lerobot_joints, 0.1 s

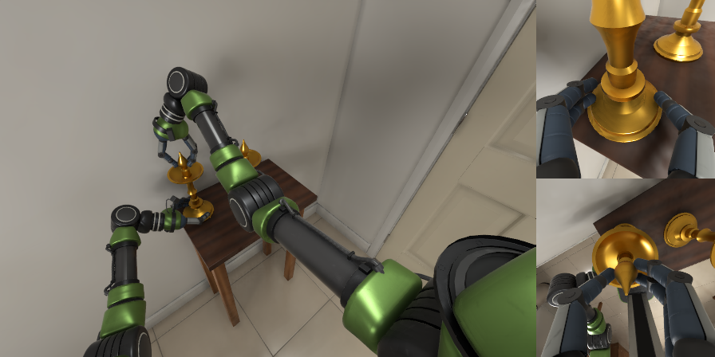R joints -15 68 57 39 -106 127, 726 23 1048, 0 -1 -100, -7 -100 1, 24, tips 0 -22 147, 12 19 147, -12 19 147. L joints 0 30 74 66 -98 24, 720 28 829, 59 -66 -46, -78 -62 -11, 80, tips 0 49 145, 12 -46 147, -12 -49 146. Torso joints 466. Base. Camera 112 -29 1478, 69 -26 -67, -36 -93 0
{"right_j1.pos": -15.4, "right_j2.pos": 68.3, "right_j3.pos": 57.4, "right_j4.pos": 38.7, "right_j5.pos": -106.3, "right_j6.pos": 127.0, "right_grip.pos": 19, "right_thumb_x.pos": 0.0, "right_thumb_y.pos": -22.0, "right_thumb_z.pos": 146.6, "right_index_x.pos": 11.5, "right_index_y.pos": 19.3, "right_index_z.pos": 147.5, "right_middle_x.pos": -11.5, "right_middle_y.pos": 19.0, "right_middle_z.pos": 147.2, "left_j1.pos": -0.2, "left_j2.pos": 29.6, "left_j3.pos": 73.6, "left_j4.pos": 65.9, "left_j5.pos": -97.9, "left_j6.pos": 24.1, "left_grip.pos": 63, "left_thumb_x.pos": 0.0, "left_thumb_y.pos": 49.0, "left_thumb_z.pos": 145.3, "left_index_x.pos": 11.5, "left_index_y.pos": -46.1, "left_index_z.pos": 147.0, "left_middle_x.pos": -11.5, "left_middle_y.pos": -49.3, "left_middle_z.pos": 146.3, "t1.pos": 465.8, "forward.pos": 0.0, "left.pos": 0.0, "turn_left.pos": 0.0}

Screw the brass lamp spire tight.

{"right_j1.pos": -17.6, "right_j2.pos": 62.5, "right_j3.pos": 70.1, "right_j4.pos": 19.8, "right_j5.pos": -96.6, "right_j6.pos": 157.3, "right_grip.pos": 6, "right_thumb_x.pos": 0.0, "right_thumb_y.pos": -9.0, "right_thumb_z.pos": 140.6, "right_index_x.pos": 11.5, "right_index_y.pos": 8.3, "right_index_z.pos": 143.5, "right_middle_x.pos": -11.5, "right_middle_y.pos": 8.0, "right_middle_z.pos": 143.2, "left_j1.pos": -0.2, "left_j2.pos": 29.5, "left_j3.pos": 73.2, "left_j4.pos": 65.6, "left_j5.pos": -97.8, "left_j6.pos": 23.9, "left_grip.pos": 62, "left_thumb_x.pos": 0.0, "left_thumb_y.pos": 48.6, "left_thumb_z.pos": 145.9, "left_index_x.pos": 11.5, "left_index_y.pos": -46.5, "left_index_z.pos": 147.0, "left_middle_x.pos": -11.5, "left_middle_y.pos": -46.5, "left_middle_z.pos": 146.5, "t1.pos": 465.6, "forward.pos": 0.0, "left.pos": 0.0, "turn_left.pos": 0.0}
